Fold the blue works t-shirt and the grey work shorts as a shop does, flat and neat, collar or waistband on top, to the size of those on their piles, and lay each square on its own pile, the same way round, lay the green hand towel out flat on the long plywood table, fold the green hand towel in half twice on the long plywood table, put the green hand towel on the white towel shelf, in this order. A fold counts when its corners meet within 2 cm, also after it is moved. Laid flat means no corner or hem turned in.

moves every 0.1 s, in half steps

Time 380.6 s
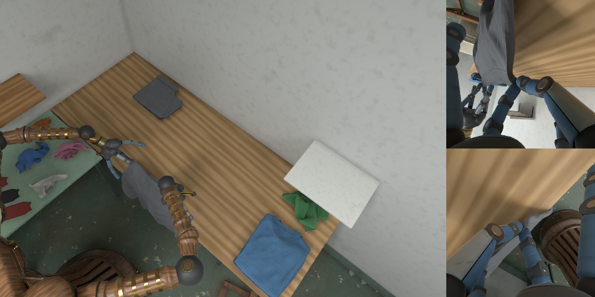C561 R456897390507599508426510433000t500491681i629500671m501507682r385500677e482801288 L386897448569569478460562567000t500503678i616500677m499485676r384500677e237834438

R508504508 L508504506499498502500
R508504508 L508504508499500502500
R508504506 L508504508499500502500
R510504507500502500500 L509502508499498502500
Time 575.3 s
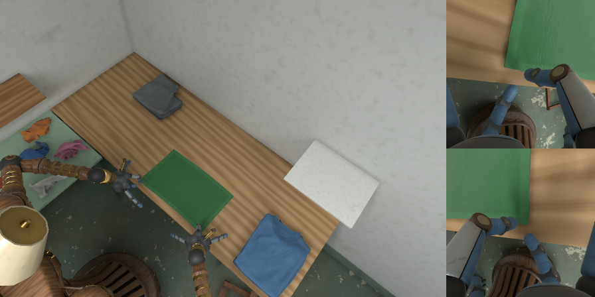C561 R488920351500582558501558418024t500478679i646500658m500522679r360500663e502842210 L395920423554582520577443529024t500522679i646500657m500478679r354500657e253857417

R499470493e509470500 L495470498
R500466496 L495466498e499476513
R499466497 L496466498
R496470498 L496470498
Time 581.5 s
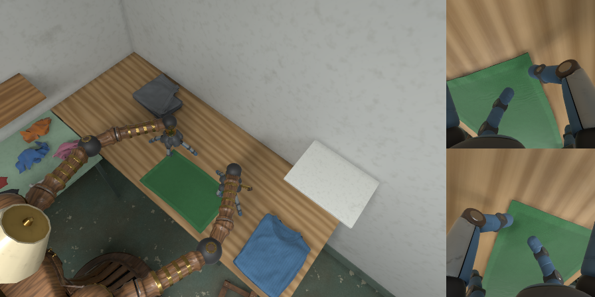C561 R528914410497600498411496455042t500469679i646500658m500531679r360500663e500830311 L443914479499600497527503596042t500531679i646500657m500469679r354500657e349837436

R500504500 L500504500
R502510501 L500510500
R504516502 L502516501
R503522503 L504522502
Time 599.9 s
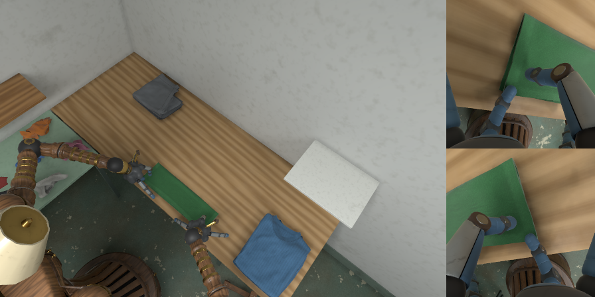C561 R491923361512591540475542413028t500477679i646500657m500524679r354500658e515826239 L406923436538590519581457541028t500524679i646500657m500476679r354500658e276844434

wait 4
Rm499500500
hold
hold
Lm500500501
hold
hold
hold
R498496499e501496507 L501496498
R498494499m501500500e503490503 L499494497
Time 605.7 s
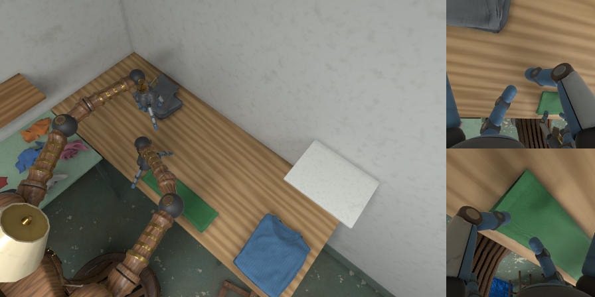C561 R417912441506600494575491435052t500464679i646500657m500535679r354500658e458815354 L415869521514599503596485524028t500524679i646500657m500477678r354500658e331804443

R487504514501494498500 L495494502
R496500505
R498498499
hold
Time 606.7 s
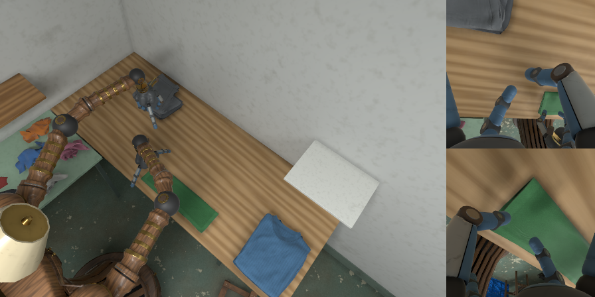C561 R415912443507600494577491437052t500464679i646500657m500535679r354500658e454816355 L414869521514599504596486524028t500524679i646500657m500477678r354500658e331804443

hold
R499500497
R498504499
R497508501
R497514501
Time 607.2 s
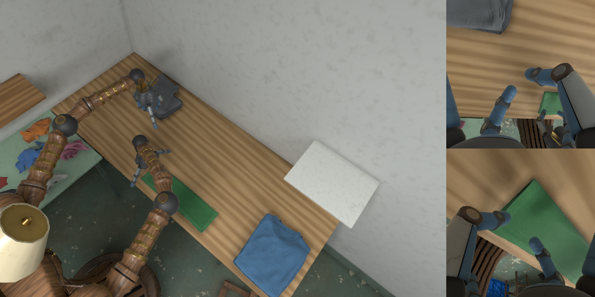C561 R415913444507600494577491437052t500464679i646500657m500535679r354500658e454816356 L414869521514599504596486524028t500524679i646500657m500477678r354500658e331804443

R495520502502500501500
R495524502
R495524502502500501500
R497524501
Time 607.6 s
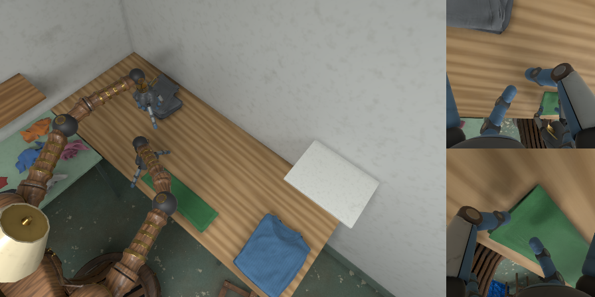C561 R414919445506600495577492437052t500464679i646500657m500535679r354500658e452820356 L414869521514599504596486524028t500524679i646500657m500477678r354500658e331804443

R498526499
R496526498502500501500
R496520498
R499514497
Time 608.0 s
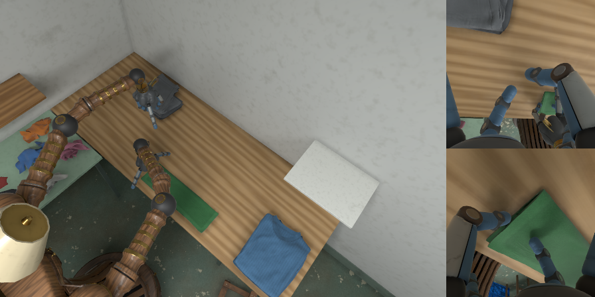C561 R413925445506600495577492437052t500464679i646500657m500535679r354500658e450823357 L414869521514599504596486524028t500524679i646500657m500477678r354500658e331804443

R501510498 L498496495
R501506498
hold
hold
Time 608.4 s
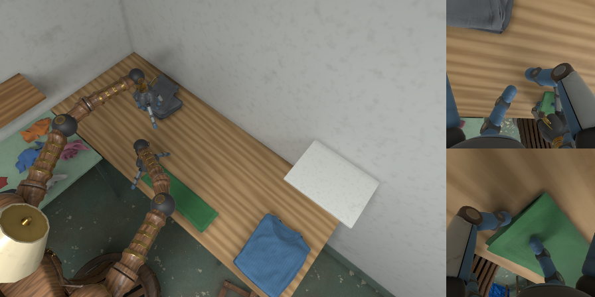C561 R413926446506600496577492437051t500465679i646500657m500536679r354500658e450824357 L414869521514599504596486524028t500524679i646500657m500477678r354500658e331804443

hold
R502502495t500505500m500495500
R503502493498500499500
R505502493497500497500t500505500m500495500 L500498496
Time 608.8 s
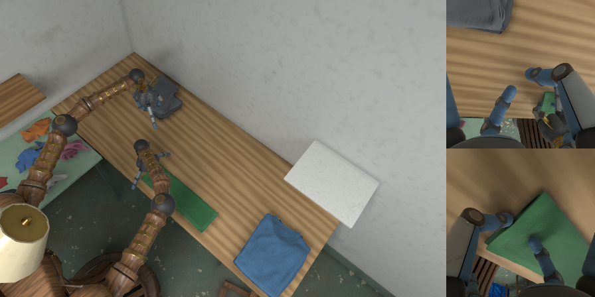C561 R414926445506600495577492437044t500469679i646500657m500533679r354500658e450824357 L414869521514599504596486524028t500524679i646500657m500477678r354500658e331804443

R503500493497500497500t500505500m500495500
R505500493497500497500t500505500m500495500
R505502493t500505500m500495500
R506502492499500497500t500505500m500494500
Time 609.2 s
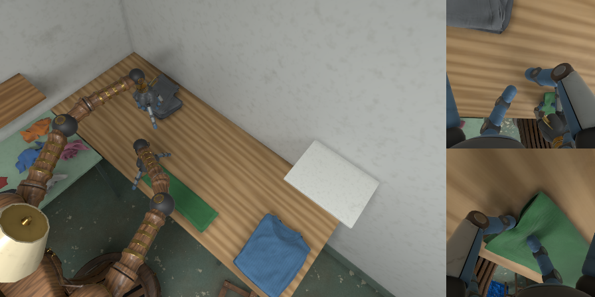C561 R415926445508599493577489437033t500476679i646500657m500528679r354500658e449824357 L414869521514599504596486524028t500524679i646500657m500477678r354500658e331804443

R506500492497500497500t500504500m500494499
R505500493497500497500t500504500m500494499
R503502493t500504500m500495500
R503500493497500497500t500504500m500495500
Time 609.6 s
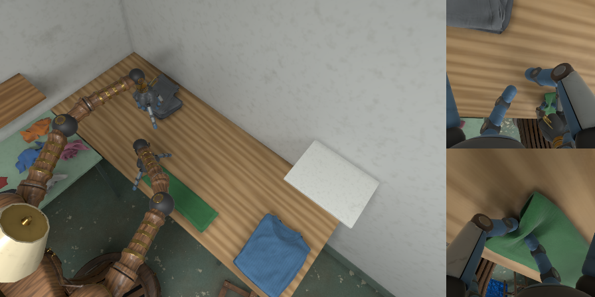C561 R416926444511599492576486437021t500481678i646500657m500522679r354500658e448824358 L414869521514599504596486524028t500524679i646500657m500477678r354500658e331804443

R505500493t500504501m500495500
R503500493499500497500t500504500m500495500
R503500493499500497500t500505500m500494500
R505502493497500497500t500505500m500494500
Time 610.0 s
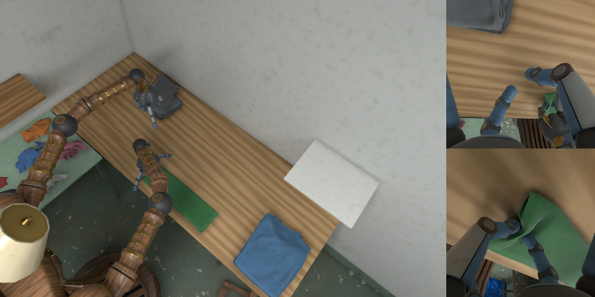C561 R417926443513599490576484437011t500486679i646500657m500517680r354500658e447824358 L414869521514599504596486524028t500524679i646500657m500477678r354500658e331804443

R505500493497500497500t500505500m500494500
R503502493t500506499m500493499
R505502493499500497500t500504499m500497498
R505502493t500514492i499500502m500480488r503500503
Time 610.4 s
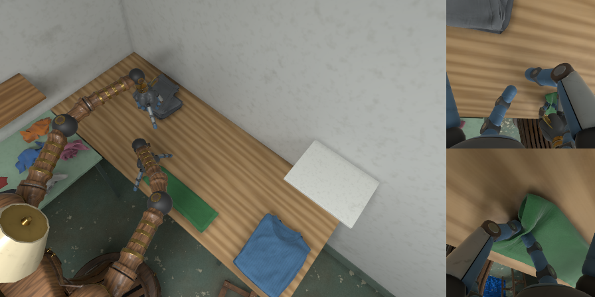C561 R417926443515598489576481438007t500489680i646500657m500515680r354500658e446823359 L414869521514599504596486524028t500524679i646500657m500477678r354500658e331804443

R503504493498500499500t500525484i496500504m500464475r508500506
R502502495t500532476i492500506m500454463
Ri492500506r508500506
Ri492500506r508500506
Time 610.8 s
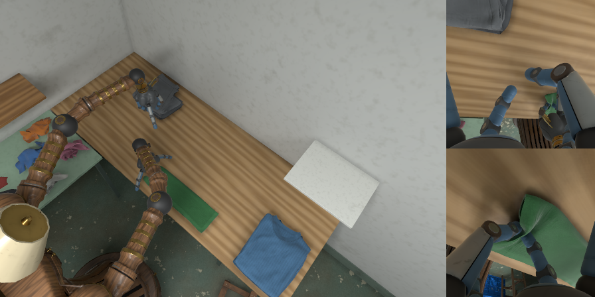C561 R417926442515598488576481438004t500490679i638500664m500514680r364500665e446824359 L414869521514599504596486524028t500524679i646500657m500477678r354500658e331804443

Ri492500506r508500505
Ri492500505r508500505
Ri492500505r508500505
Ri492500505r508500505
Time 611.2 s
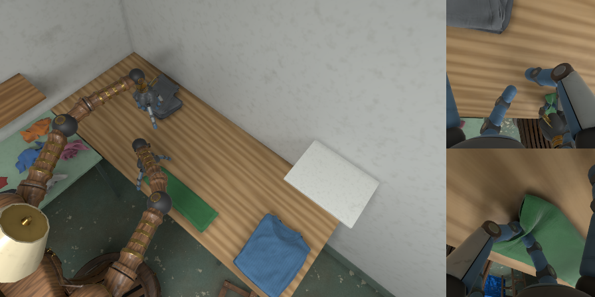C561 R417926442515598488576481438004t500490679i628500670m500514680r374500672e446824359 L414869521514599504596486524028t500524679i646500657m500477678r354500658e331804443

Ri492500505r509500505
Ri491500505r508500504
Ri492500504r506500503
Ri494500503r504500502
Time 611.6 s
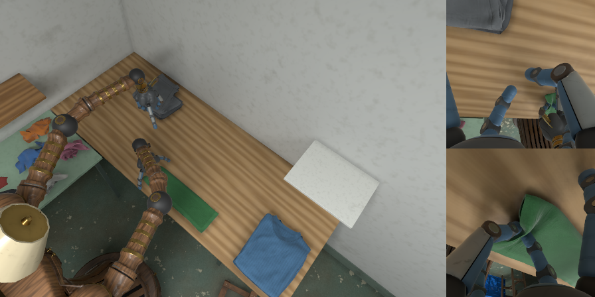C561 R417926442515598488576481438004t500490679i618500676m500514680r383500676e445824359 L414869521514599504596486524028t500524679i646500657m500477678r354500658e331804443

R502496495
R505492493
R508482492
R509472489
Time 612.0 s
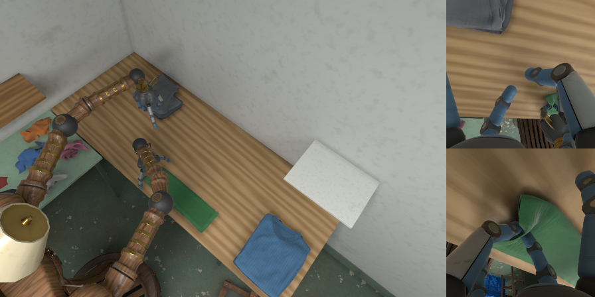C561 R419924442515598488576481438004t500490679i616500677m500514680r384500677e447822358 L414869521514599504596486524028t500524679i646500657m500477678r354500658e331804443

R511462485499500497500
R514454484
R516450483500500500500
R520454480501500503500
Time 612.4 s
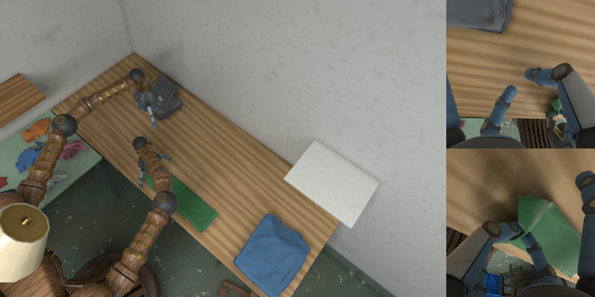C561 R422914438516598488576480438004t500490679i616500677m500514680r384500677e453816356 L414869521514599504596486524028t500524679i646500657m500477678r354500658e331804443

R520456478502500505500
R521456477
R525456478501500503500
R526458476503500503500
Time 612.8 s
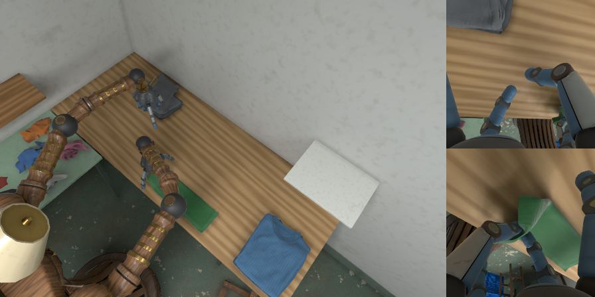C561 R427905434513599490576484438003t500490679i616500677m500513680r384500677e462809351 L414869521514599504596486524028t500524679i646500657m500477678r354500658e331804443

R526462474
R527464473502502505500
R528466471504500506500
R531466470506500507500
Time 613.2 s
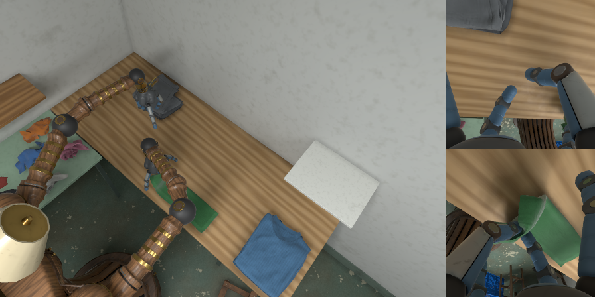C561 R433897429510599493577488437003t500490679i616500677m500513679r384500677e472804344 L414869521514599504596486524028t500524679i646500657m500477678r354500658e331804443

R531468470507500510500
R533472469508500512500
R536474468510500513500m500456464
R537476466510500513500t500531477
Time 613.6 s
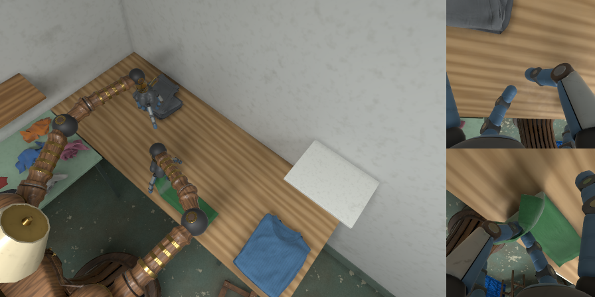C561 R441891423501600500577499437003t500490679i616500677m500513679r384500677e485801332 L414869521514599504596486524028t500524679i646500657m500477678r354500658e331804443

R536476468508500512500
R536478468508500512500
R537480466510500513500
R535480465510502511500
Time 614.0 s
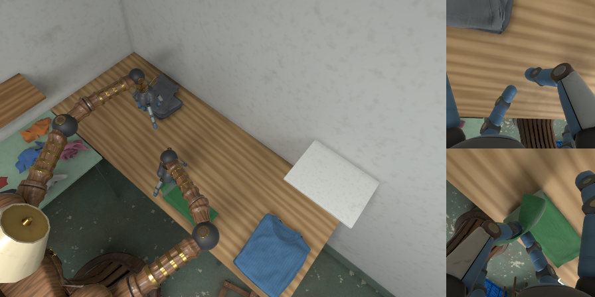C561 R448887416492599507577511437003t500490679i616500677m500512679r384500677e496800319 L414869521514599504596486524028t500524679i646500657m500477678r354500658e331804443

R531484470507502510500
R524486476505500509500
R516492483504500506500
R511494490
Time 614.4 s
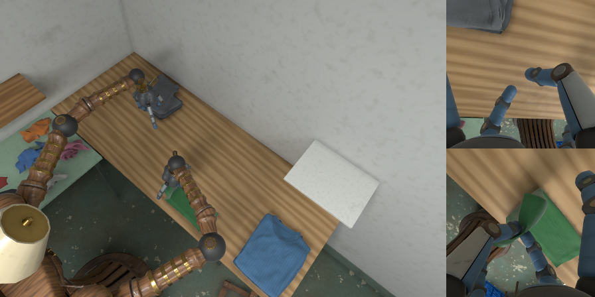C561 R453884412487599511576517437003t500489680i616500677m500512679r384500677e502801309 L414869521514599504596486524028t500524679i646500657m500477678r354500658e331804443

hold
hold
hold
hold
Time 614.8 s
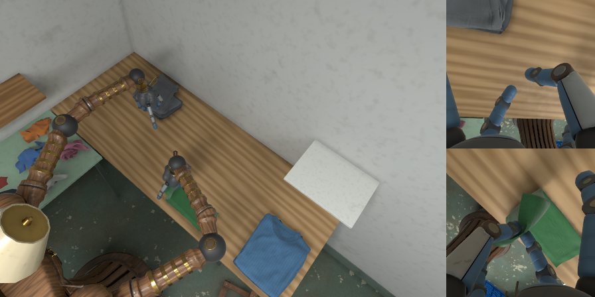C561 R453884412487599511576517437003t500489680i616500677m500512679r384500677e503801308 L414869521514599504596486524028t500524679i646500657m500477678r354500658e331804443

hold
hold
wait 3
R503500493503500503500
R508500491
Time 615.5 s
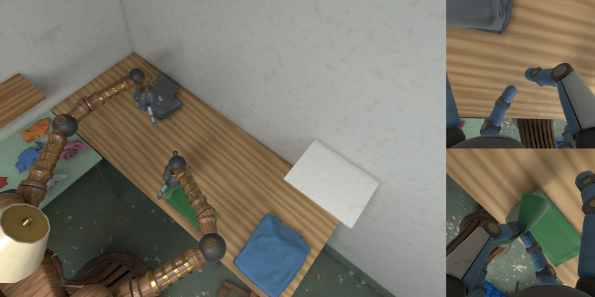C561 R454884412486598512576518437003t500489680i616500677m500512679r384500677e503802307 L414869521514599504596486524028t500524679i646500657m500477678r354500658e331804443

R515502485507500505500
R520504478509500508500
R531506470510500513500
R538508464511500514500
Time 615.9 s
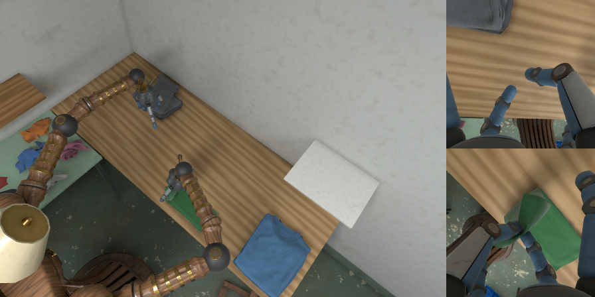C561 R458885408480597517574526438003t500489680i616500677m500512679r384500677e508806298 L414869521514599504596486524028t500524679i646500657m500477678r354500658e331804443

R538512462513500515500
R538512464512500516500
R537514466512498516500
R537516466513500515500
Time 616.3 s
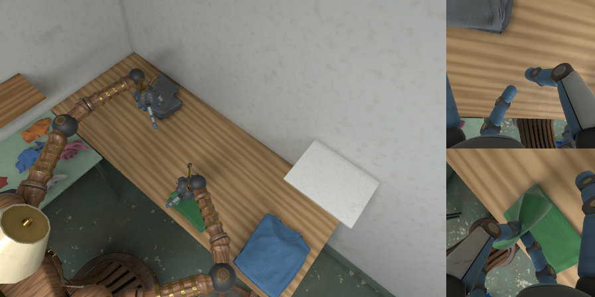C561 R467888401469592526571540442003t500489680i616500677m500512679r384500677e513815281 L414869521514599504596486524028t500524679i646500657m500477678r354500658e331804443

R537518466513500515500
R534520467512500516500
R532524468511500516500
R533526471511500514500
